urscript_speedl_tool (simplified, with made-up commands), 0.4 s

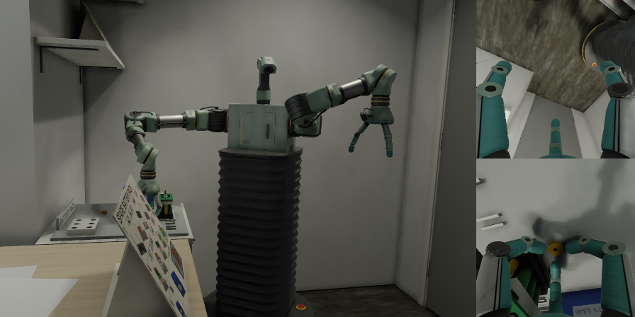R -341 440 1516, 0 100 0, -86 0 51, 33, tips 0 -24 132, 22 13 132, -21 12 133. L 471 136 1329, 0 100 0, -93 0 36, 142, tips 0 82 147, 71 -41 147, -71 -41 147. Base. Camera 470, 0 13 99, 100 -3 0

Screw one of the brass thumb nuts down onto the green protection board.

right: speedl(in_tool([-0.001, -0.001, 0.016, 0.00, 0.00, 0.00]), a=5)
right: rq_move(221)
right: set_thumb([0.000, 0.020, 0.000])
right: set_index([-0.017, -0.012, 0.001])
right: set_middle([0.017, -0.009, -0.001])
left: speedl(in_tool([0.000, 0.000, 0.000, 0.00, 0.00, 0.00]), a=5)
left: rq_move(0)
left: set_thumb([0.000, 0.000, 0.000])
left: set_index([0.000, 0.000, 0.000])
left: set_middle([0.000, 0.000, 0.000])
set_base([0.000, 0.000, 0.000])
